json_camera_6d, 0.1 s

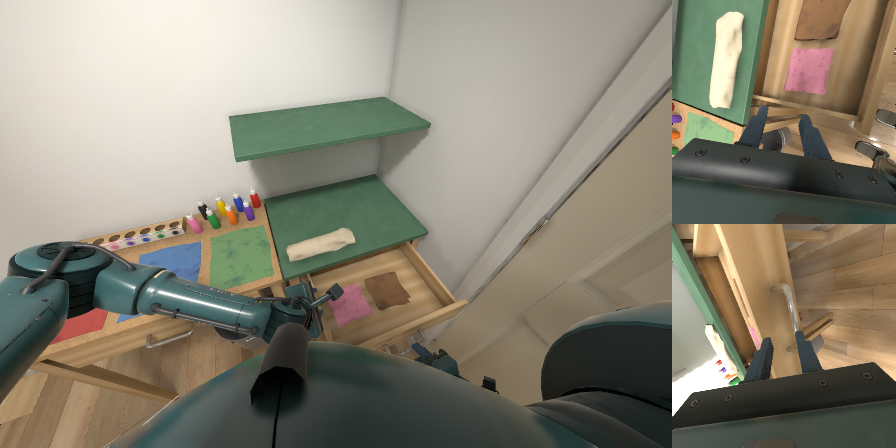R 219 346 592, -25 -4 97, 23 97 10, 32. L -53 199 572, 15 16 97, 30 93 -20, 44. Base. Head -10 45. Camera 1438, 0 -71 -71
{"right": {"position": [0.219, 0.346, 0.592], "rotation": [0.939, -0.247, 0.238, 0.230, 0.968, 0.098], "gripper": 0.032}, "left": {"position": [-0.053, 0.199, 0.572], "rotation": [0.942, -0.322, -0.091, 0.299, 0.932, -0.203], "gripper": 0.044}, "base": [0.000, 0.000, 0.000], "head": [-0.175, 0.787]}

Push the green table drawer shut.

{"right": {"position": [0.221, 0.358, 0.604], "rotation": [0.939, -0.247, 0.240, 0.225, 0.968, 0.114], "gripper": 0.032}, "left": {"position": [-0.087, 0.205, 0.563], "rotation": [0.951, -0.304, -0.062, 0.288, 0.938, -0.194], "gripper": 0.044}, "base": [0.000, 0.000, 0.000], "head": [-0.176, 0.785]}
